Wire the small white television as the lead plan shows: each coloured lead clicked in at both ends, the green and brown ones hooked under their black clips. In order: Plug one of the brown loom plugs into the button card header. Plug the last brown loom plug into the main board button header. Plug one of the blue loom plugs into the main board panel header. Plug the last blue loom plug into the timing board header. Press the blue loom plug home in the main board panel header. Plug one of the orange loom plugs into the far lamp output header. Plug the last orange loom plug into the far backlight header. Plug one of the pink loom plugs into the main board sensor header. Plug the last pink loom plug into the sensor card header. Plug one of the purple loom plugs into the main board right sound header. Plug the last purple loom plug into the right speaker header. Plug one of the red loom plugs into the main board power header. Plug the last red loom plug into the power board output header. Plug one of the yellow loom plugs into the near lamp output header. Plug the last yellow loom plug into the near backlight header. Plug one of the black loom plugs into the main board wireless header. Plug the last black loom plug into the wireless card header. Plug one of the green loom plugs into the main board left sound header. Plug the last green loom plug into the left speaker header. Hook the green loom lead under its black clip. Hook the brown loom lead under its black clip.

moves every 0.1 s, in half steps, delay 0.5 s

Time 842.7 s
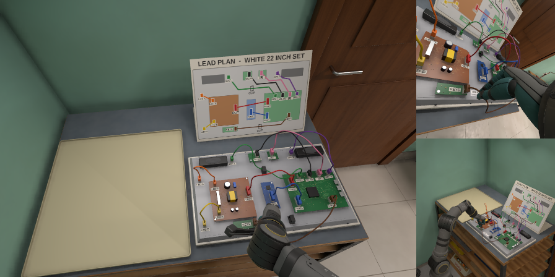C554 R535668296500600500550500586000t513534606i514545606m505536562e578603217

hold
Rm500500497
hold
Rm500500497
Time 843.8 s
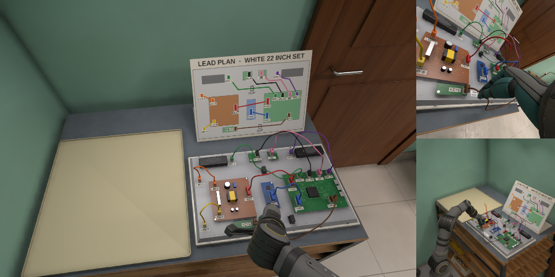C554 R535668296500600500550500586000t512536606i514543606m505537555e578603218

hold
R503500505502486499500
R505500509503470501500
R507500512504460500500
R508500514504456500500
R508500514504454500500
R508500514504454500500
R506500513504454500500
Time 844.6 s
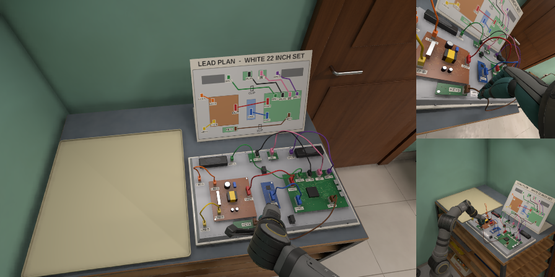C554 R535668297500600500547500588000t512536606i514543606m505538553e578603217

R504500514504456500500
R502500515504456500500
R499500514502456499500
R499500514502454499500
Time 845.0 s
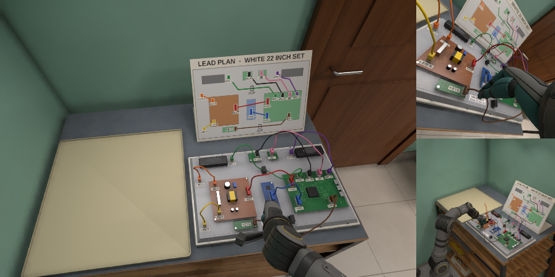C554 R536668299500600503520497598000t512536606i514543606m505538553e581601212

R498500513503454498500
R498500515504454500500
R497500514504454500500
R495502515503454498500e523506521
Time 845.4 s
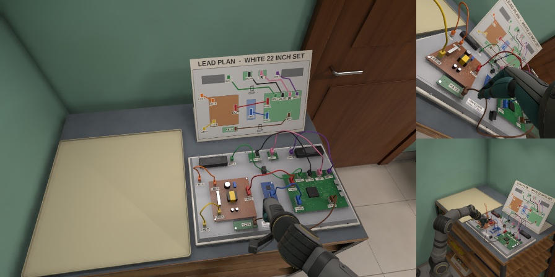C554 R537668301500600505495495600000t512536606i514543606m505538553e582600210

R494504513505454497500
R494506513505456497500
R493506511505456497500
R493506511503456498500
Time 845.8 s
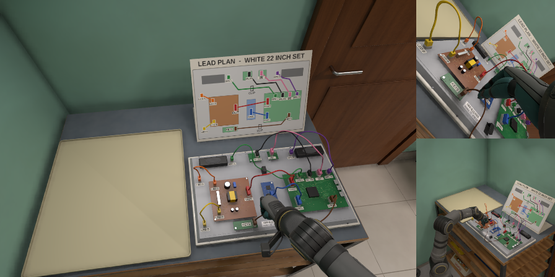C554 R536668303500600506472494596000t512536606i514543605m505538553e583601210

R493504511503456498500
R494502509502468499500
hold
R499500503
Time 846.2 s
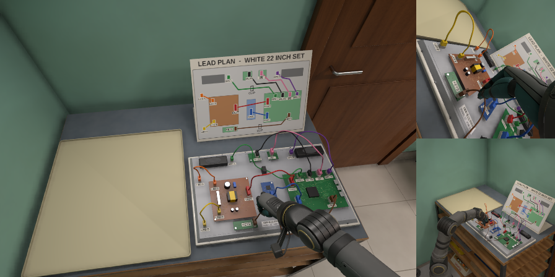C554 R535669305500600508448493585000t512536606i514543605m505538553e587602214

hold
hold
hold
hold
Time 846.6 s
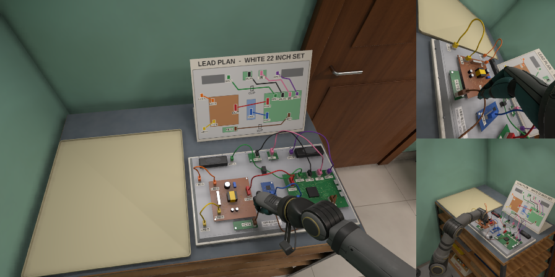C554 R534669307499599510430492571000t512536606i514543605m505538553e593604220

hold
R498502501502494499500
R495504503503484498500
R491506505503474498500
R491508505502468496500
R490508506502464496500
R490508506502464496500
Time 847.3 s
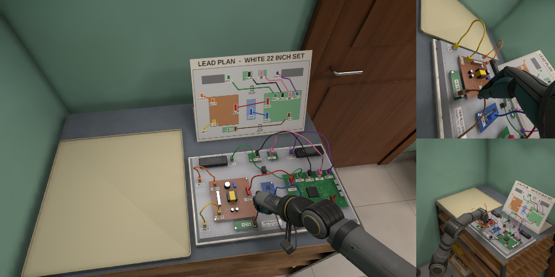C554 R534669307499599510430492571000t512536606i514543605m505538553e593604221

R490508506503466498500
R490508504502466496500
R489508502504468495500
R488508500504468495500
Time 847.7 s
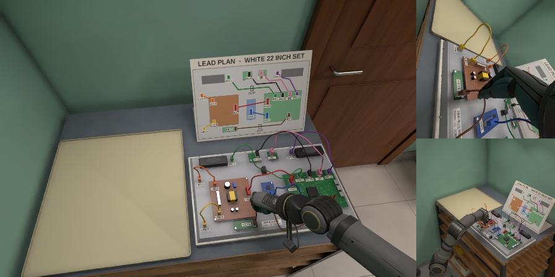C554 R532670308499599512420492560000t512536606i514543605m505538553e596606224

R488508500502468496500
R487506501503468498500
R487508501502470496500
R491506501503478498500
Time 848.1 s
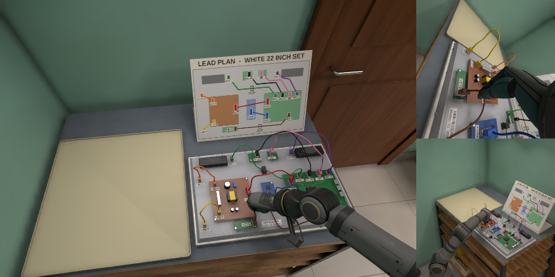C554 R530672308499599513409494541000t512536606i514543605m505538553e600612231

hold
hold
hold
hold
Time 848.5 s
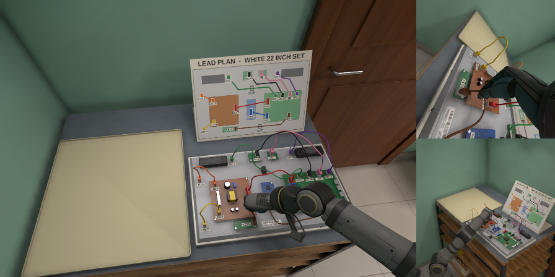C554 R528673308499599515403495525000t512536606i514543605m505538553e601615235

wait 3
R499502498499496498500
R498506497499490498500
R497508495501484497500
R496510493501482497500
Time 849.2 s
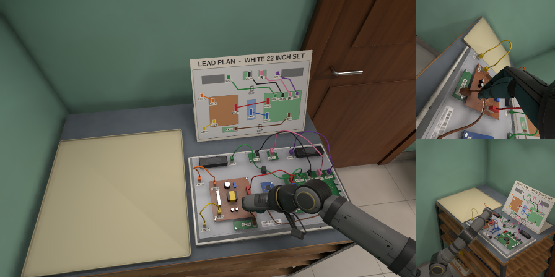C554 R528674308498599516402495518000t512536606i514543605m505538553e602617238

R495510491501482497500
hold
hold
R500502500
hold
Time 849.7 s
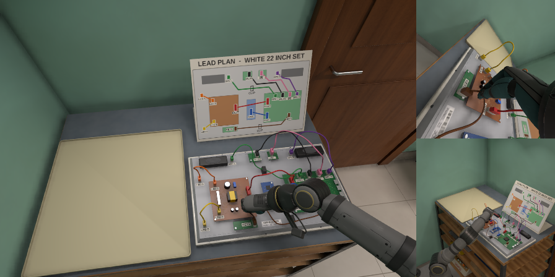C554 R527674308499599516401497513000t512536606i514543605m505538553e602618239

hold
hold
hold
hold
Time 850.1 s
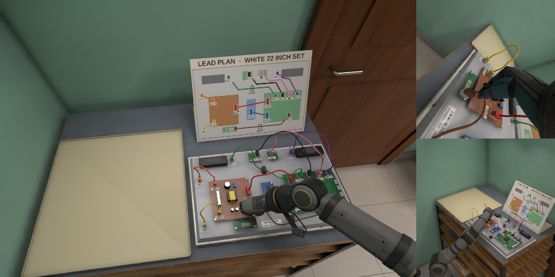C554 R526676307499599516400498506000t512536606i514543605m505538553e602619240

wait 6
Rt501508497i501493497m500500501
Rt501498499i500503499m500500502
Rt502493499i499511500m500499505
Rt501489499i499512500m500498506
Rt501488499i498512501m500500504
Rt500493499i499505500m500500502
Rt500498500i500501500m500500502
Ri500499500m500500502
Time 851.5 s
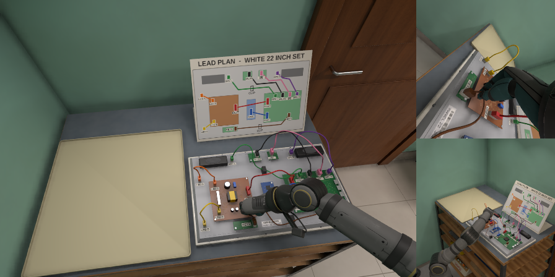C554 R526676307499599516400498506000t512534605i514543605m505538555e602620240

Rm500500502
hold
hold
R503480498
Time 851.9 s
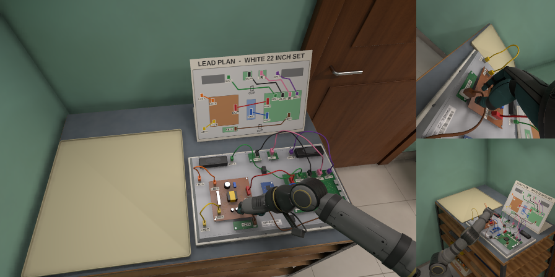C554 R526676307499599516400498506010t513524604i513555605m505537560e602620240

R505462497
R507448493498508501500
R509448492497518502500
R513450490493530504500
R517454490490538504500e502466457
R521462489490544504500
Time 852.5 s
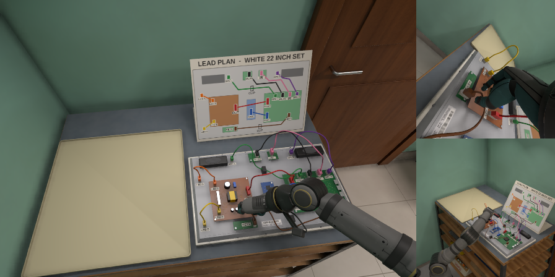C554 R527673307499599516400498506009t513524605i513555605m505536562e602619239

R526474489490546504500
R531484490493548504500
R536492490495548503500
R536494490494548501500
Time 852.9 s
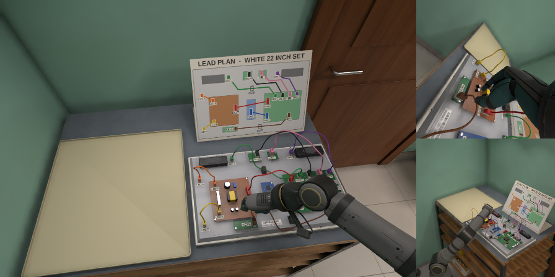C554 R528666305499599514402496517009t513524605i513555605m505536562e601615235

R536496490494548501500
R536496490494548501500
R536496490496548500500
R536496490496548500500
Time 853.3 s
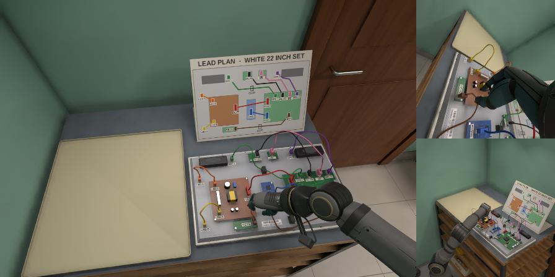C554 R532662303499600509410496542009t513524605i513555605m505536562e601609227

R536496490494548501500
R536494490494548501500
R536494490494550501500
R538494489494550501500
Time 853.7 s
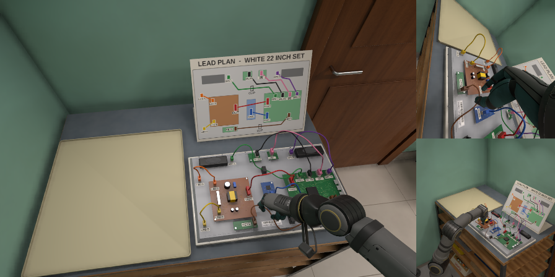C554 R538661301500600506425496566009t513524605i513555605m505536562e597603216

R535496488496546500500
R526496493498532501500
hold
hold
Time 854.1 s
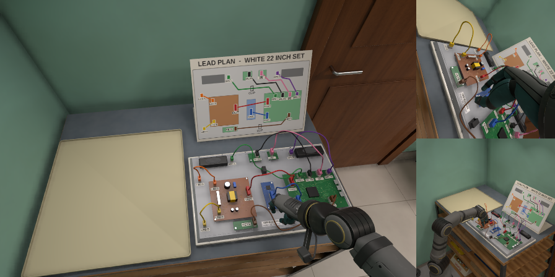C554 R544660299500600503446498584009t513524605i513555605m505536562e588600206

hold
hold
hold
hold
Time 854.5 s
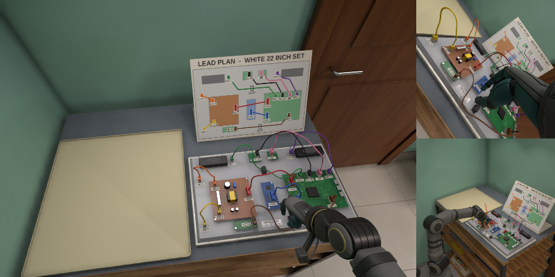C554 R549660297500600500467500594009t513524605i513555605m505536562e577599198

hold
R513514499510506496500t500501500i500499500
R528528499519512493500
R541538498529516489500
R546540498533518489500
R547540500535518488500
R546540498535520488500
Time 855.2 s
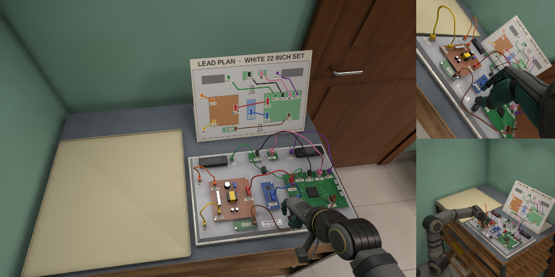C554 R550660297500600501469499595008t513524605i513554605m505536562e575600197

R546540498535518488500
R543540497533518489500
R532528499524512493500
R519516500
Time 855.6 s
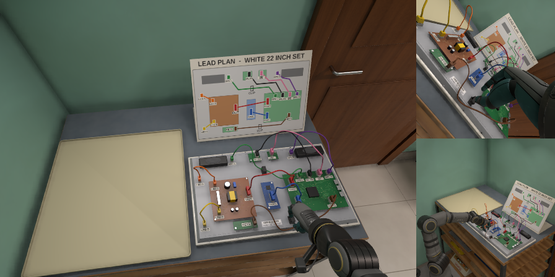C554 R555666297506599516476486596007t513525605i513554605m505536562e570601192

hold
hold
hold
hold
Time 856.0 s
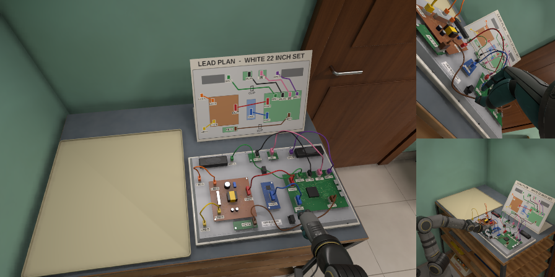C554 R564673297516592535485467593007t513525605i513554605m505536562e564603187

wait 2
R502506503
R503512505
R502516508
R504516510
R501512506
hold
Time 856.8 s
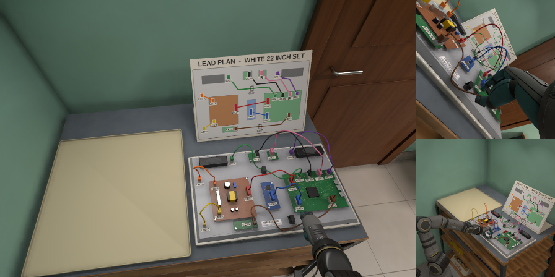C554 R564673297517592536486466593007t513525605i513554605m505536562e563603187

R501502502
hold
hold
Rt500503500i500498500
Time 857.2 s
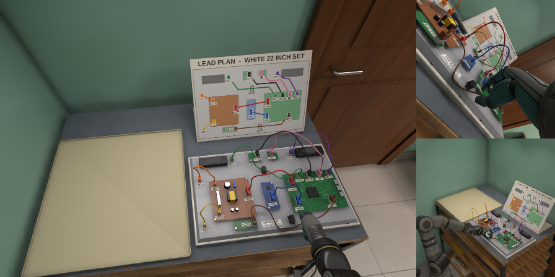C554 R565676299517592536486466593007t513525605i513554605m505536562e564603189

Rt500505500i501495500
Rt500505500
Rt500505500i501495500
Rt500505500i500495500
Rt500505500i500495500
Rt499505500i500495500
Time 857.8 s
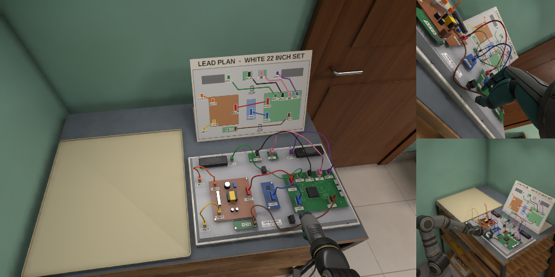C554 R565676299517592536486466593006t513526605i513553605m505536562e564603190

Rt500506500i501494499
Rt500507499i501493498
Rt500508499i501496499
Rt500508497i501491497
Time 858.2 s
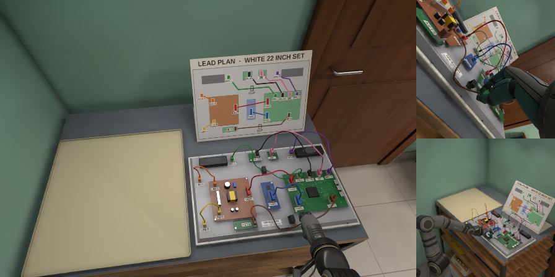C554 R565676299517592536486466593000t513532605i514547606m505536562e564603190

Rt501513496i503485495m500500498
Rt501516494i503482493m500500497
hold
Rm500500497
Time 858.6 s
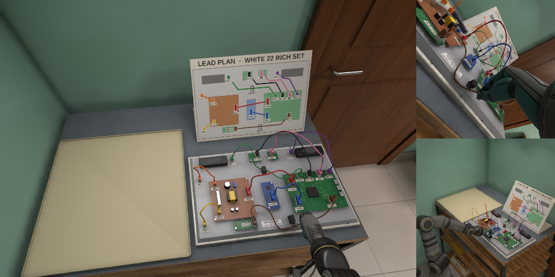C554 R565676299517592536486466593000t513534606i514546606m505536562e564603190

hold
Rm500500497
hold
Rm500500497
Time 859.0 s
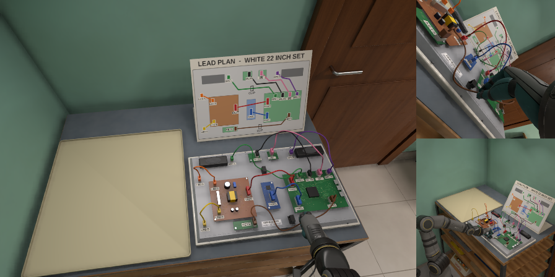C554 R565676299517592536486466593000t514534606i516546606m505537560e564603190

R502500503501506502500
R501498506501518506500m500500498
R499498510504528510500m500501498
R499498510504532514500
R498504508505526511500
R500512507502516508500
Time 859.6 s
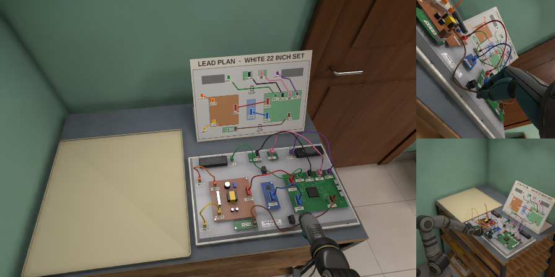C554 R565676299517592536486466593000t514535606i516546607m505537555e564603190

R500518504
R502522503
R501520502
hold
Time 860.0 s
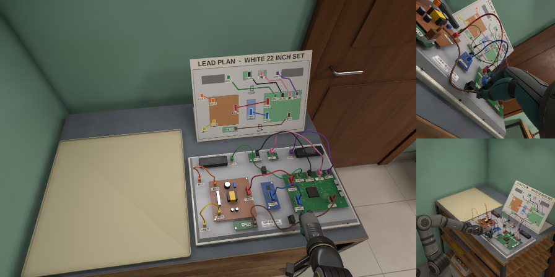C554 R564676300517592535503464593000t514535606i516546607m505538553e552609188

hold
hold
hold
Rt499511497i500488496
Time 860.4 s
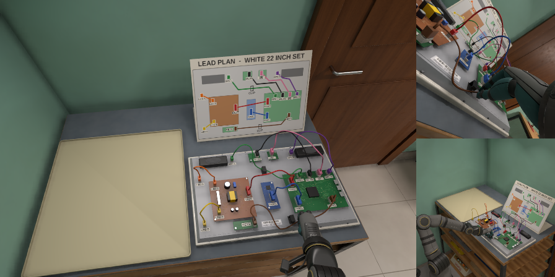C554 R564679301517592535507463593000t514535606i516546607m505538553e549610190

Rt499509497i500489496m500500501
Rm500500502
hold
Rt500512496i501489496
Rt500513496i501488496
Rt501514496i502487496m500500499
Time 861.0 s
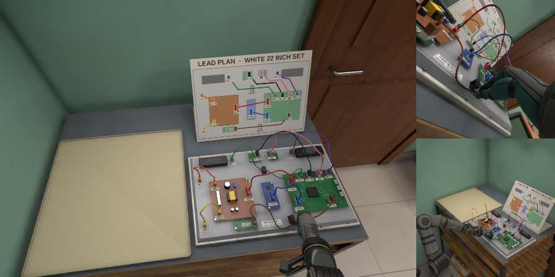C554 R564680301517592536507463593000t514535606i515547607m505538553e549610190

Rt501515495i503486495
R502500503t501517495i503484494m500500498
R501500509
R499502514
R499500517
R498500515t501512496i503485495
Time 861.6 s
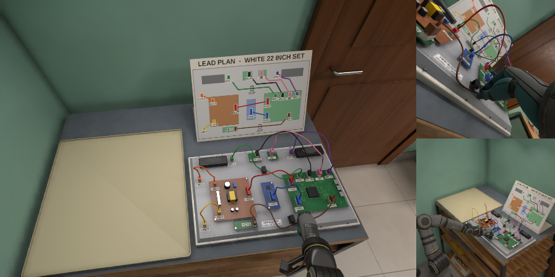C554 R564680300517592535507463593000t513534606i514546606m505538554e549610190

R499500514t501509497i502488496m500500501
Rm500499502
hold
Rt500512496i501488496
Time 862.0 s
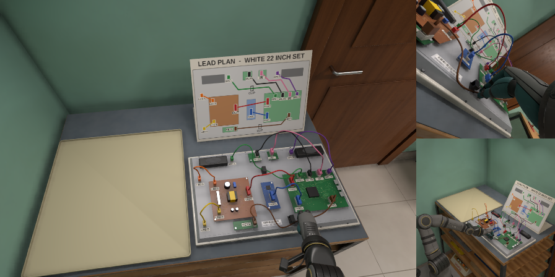C554 R564680302517592535507463593000t513536606i513547606m505538553e549610191

Rt501514496i502487496
Rt501515495i503486495m500501499
Rt501516495i503484494
R501500502t500516494i501482493m500501498
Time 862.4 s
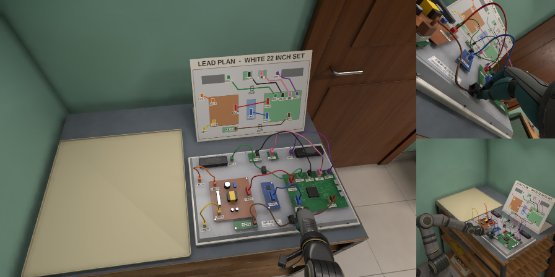C554 R564680304517592535507463593000t513534606i514545606m505537554e549610193

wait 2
Ri498483493
hold
R499500503
R501496506
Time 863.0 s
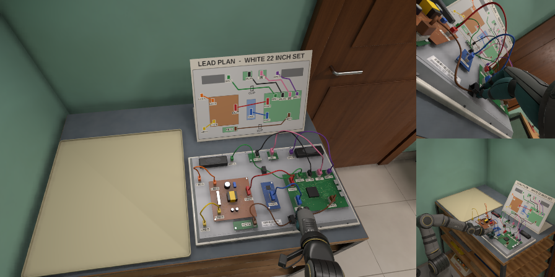C554 R564680304517592535507463593000t515535606i517546607m505538554e549610194

R501492509
R502490508
R501492506t501513496i502486495
Rt500510497i501489496m500499501
